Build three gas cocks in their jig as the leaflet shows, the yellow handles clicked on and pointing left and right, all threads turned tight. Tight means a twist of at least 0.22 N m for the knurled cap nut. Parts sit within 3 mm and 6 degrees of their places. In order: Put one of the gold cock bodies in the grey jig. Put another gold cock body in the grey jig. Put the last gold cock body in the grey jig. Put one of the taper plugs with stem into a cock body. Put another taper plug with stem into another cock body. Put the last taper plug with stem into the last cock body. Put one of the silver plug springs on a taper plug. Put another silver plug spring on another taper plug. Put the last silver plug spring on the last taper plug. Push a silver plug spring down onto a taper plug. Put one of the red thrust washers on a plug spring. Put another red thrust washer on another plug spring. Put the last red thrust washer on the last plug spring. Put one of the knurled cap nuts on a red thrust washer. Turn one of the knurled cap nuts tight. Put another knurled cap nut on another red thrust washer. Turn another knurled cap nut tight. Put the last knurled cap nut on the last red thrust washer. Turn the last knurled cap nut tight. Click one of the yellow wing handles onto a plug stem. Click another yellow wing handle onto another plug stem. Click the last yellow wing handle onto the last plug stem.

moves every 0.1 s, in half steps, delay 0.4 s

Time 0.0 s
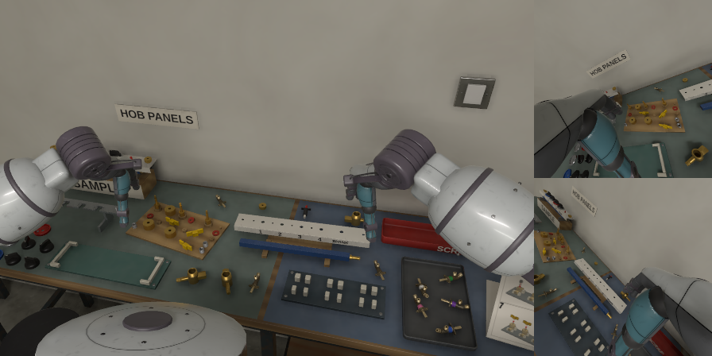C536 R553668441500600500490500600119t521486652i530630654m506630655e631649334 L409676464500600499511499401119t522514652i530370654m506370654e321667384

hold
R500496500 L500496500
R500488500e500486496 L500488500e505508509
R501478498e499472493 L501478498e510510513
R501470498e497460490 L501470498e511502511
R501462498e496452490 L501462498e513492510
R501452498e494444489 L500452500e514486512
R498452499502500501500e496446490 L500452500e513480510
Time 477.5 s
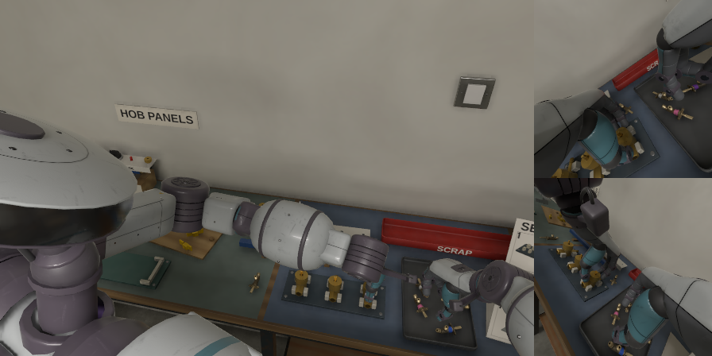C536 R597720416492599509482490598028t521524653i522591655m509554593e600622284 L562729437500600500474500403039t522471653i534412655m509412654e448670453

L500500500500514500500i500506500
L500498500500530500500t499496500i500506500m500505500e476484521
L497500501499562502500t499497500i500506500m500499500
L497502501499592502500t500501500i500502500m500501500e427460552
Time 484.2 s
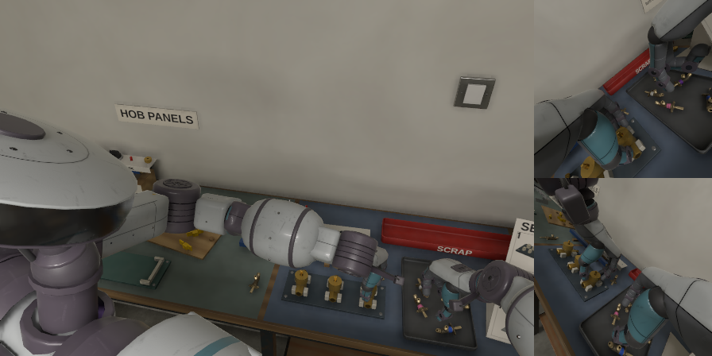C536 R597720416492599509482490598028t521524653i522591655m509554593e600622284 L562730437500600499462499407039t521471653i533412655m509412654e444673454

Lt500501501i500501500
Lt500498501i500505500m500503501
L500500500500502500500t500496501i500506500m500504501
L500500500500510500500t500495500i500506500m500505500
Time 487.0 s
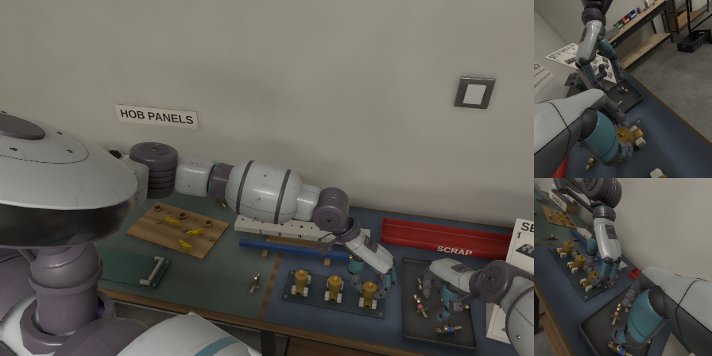C536 R597720416492599509482490598028t521524653i522591655m509554593e600622284 L561729437500600501407500536026t523465653i534419655m509419654e429654468

L497502501499530502500
L496502500501522503500t495478493
L498500499500500500500
Lt494478493
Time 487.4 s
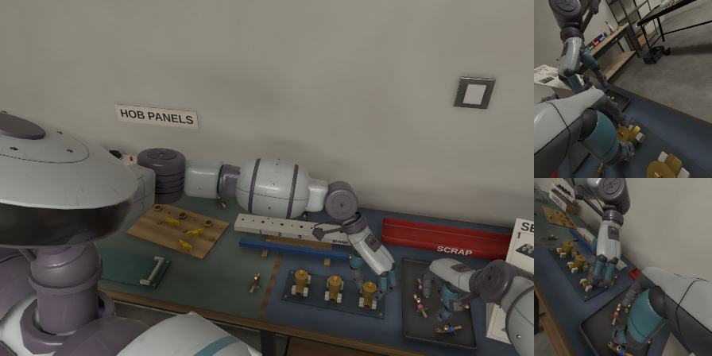C536 R597720416492599509482490598028t521524653i522591655m509554593e600622284 L562729438501600500425500566026t525465653i534418655m509419654e435657465

hold
hold
hold
Lt494480494m500508497
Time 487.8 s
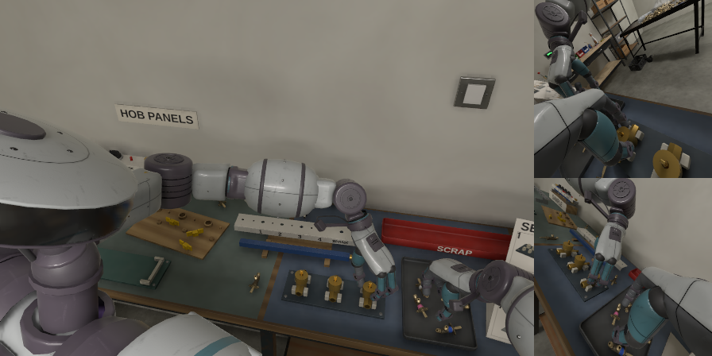C536 R597720416492599509482490598028t521524653i522591655m509554593e600622284 L562729438500600500434500575026t526465653i533418655m508420654e437659463

L499500502500500500500t497490498i499507499m500504499
L499500502500498500500t501500500i500499500m500501500
L497500501500498500500t500501500m500499500
L498500499502496501500
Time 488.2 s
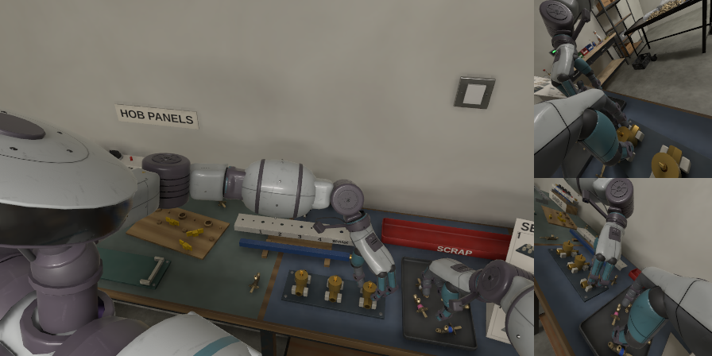C536 R597720416492599509482490598028t521524653i522591655m509554593e600622284 L562729438501600500432501573026t525465653i534418655m508420654e437659464

L498500499499486502500t499501500i500500499m500499500
L498500499499474502500t499501500i500499500m500498500
L496500498500458500500t499504500i500496500m500495500e473480517
L496500498502444501500i500496500
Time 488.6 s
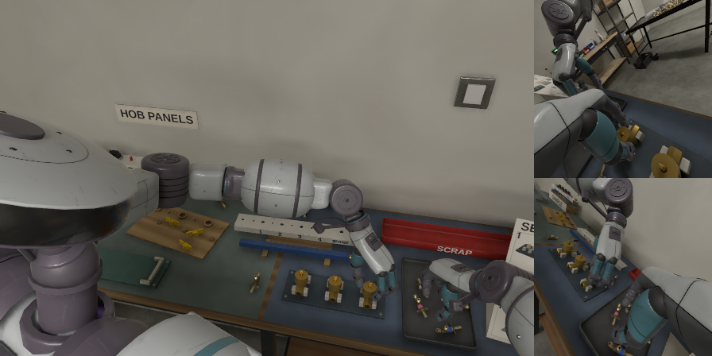C536 R597720416492599509482490598028t521524653i522591655m509554593e600622284 L562729438501600500431501572030t526467653i534416655m508418654e436659464

L496500498500438500500t500503500e466490514
L499500497501438498500t499501500i500499500e469514507
L501502498501444498500t498501500
L503498499501466498500i500501500m501500500
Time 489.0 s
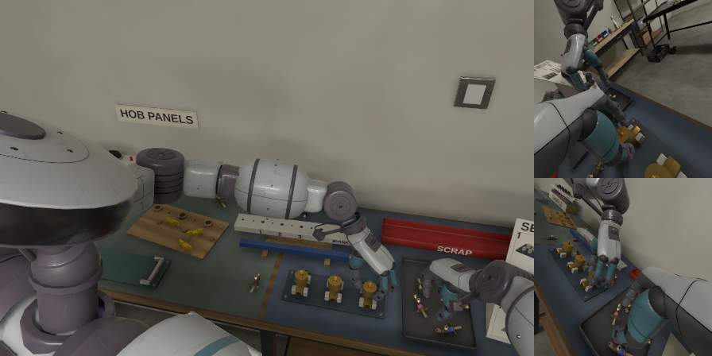C536 R597720417492599509482490598028t521524653i522591655m509554593e600622284 L561729438499600500416499554035t525469653i534413655m508415654e433657466

Lt498501500
L500500500501498498500m501499500
hold
hold
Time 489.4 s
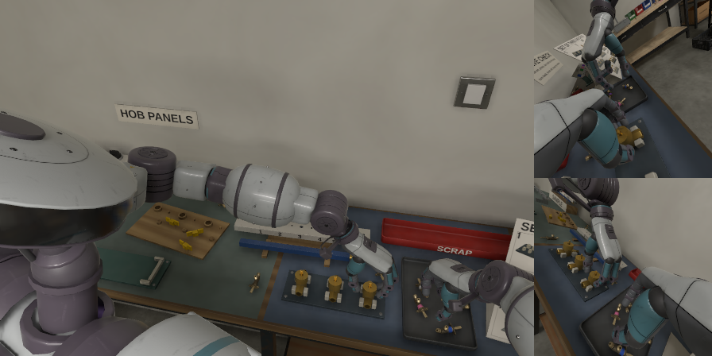C536 R597720416492599509482490598028t521524653i522591655m509554593e600622284 L561730437499600500401499516039t523471653i534412655m508413654e427657468

L500500500500502500500t499498500i500502500m500502500
L500502500t499495500i500505500m500505500
L500502500500502500500
L500502500499504502500t500496500i500505500m500505500
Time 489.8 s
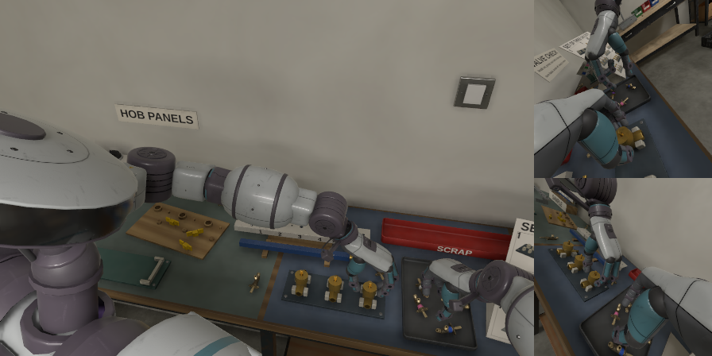C536 R597720416492599509482490598028t521524653i522591655m509554593e600622284 L561729437500600500401500513039t522472653i534412655m509412654e427657468

L500500500499508502500t500496500i499500500m499500500
L500500500500514500500t500501500i500501500m500501500
L498502499500524500500t501491498i499505499m500504499
L497502501500532500500t501482495i499511497m500510497
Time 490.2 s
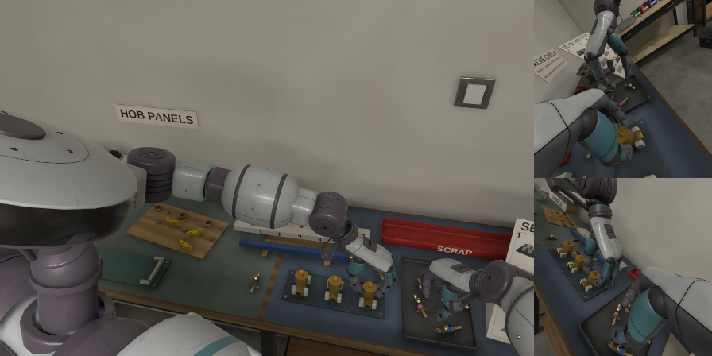C536 R597720416492599509482490598028t521524653i522591655m509554593e600622284 L561729437500600500401500515031t521467653i534416655m509416654e427657468

L499500502500536500500t502474492i498515496m499513495
L500500500499538502500t501476492
L498500499499540502500e521502491
L498500499500540500500t498477492m500510496
